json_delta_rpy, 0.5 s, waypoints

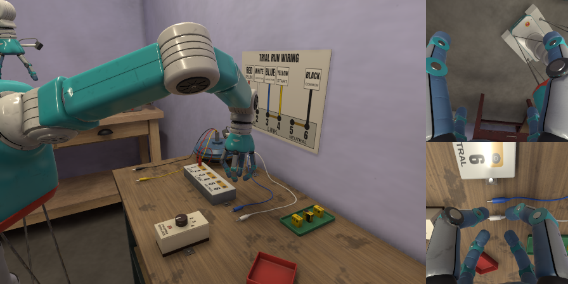R 257 -651 108, -11 5 -99, -21 -98 -2, 31, tips 0 -22 123, 22 0 123, 0 23 123, -22 0 123. L 396 137 372, 0 0 -100, 0 -100 0, 126, tips 0 73 123, 73 0 123, 0 -73 123, -73 0 123. Base. Camera -414 -681 443, 93 14 -33, 14 -99 -1

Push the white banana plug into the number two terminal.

{"right": {"position": {"x": -56.6, "y": -45.9, "z": -39.8}, "rotation": {"roll": 16.4, "pitch": 7.0, "yaw": 7.7}, "thumb": {"thumb_x": 0.0, "thumb_y": 0.1, "thumb_z": 0.2}, "index": {"index_x": 0.7, "index_y": 0.0, "index_z": 0.2}, "middle": {"middle_x": 0.0, "middle_y": -0.1, "middle_z": 0.0}, "ring": {"ring_x": -0.1, "ring_y": 0.0, "ring_z": 0.0}}, "left": {"position": {"x": 0.5, "y": 0.1, "z": -0.3}}}
